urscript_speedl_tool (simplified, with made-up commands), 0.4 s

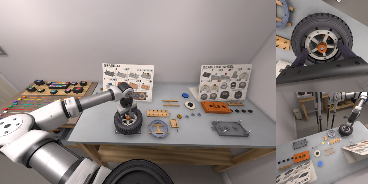R -63 538 363, 0 100 0, -82 0 -58, 94. Base. Head 0 42. Camera 627, 0 67 74, 100 0 0

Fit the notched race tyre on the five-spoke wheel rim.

speedl(in_tool([-0.001, 0.000, 0.008, -0.01, 0.00, 0.00]), a=5)
rq_move(60)
set_base([0.000, 0.000, 0.000])
set_head([0.00, 0.00])
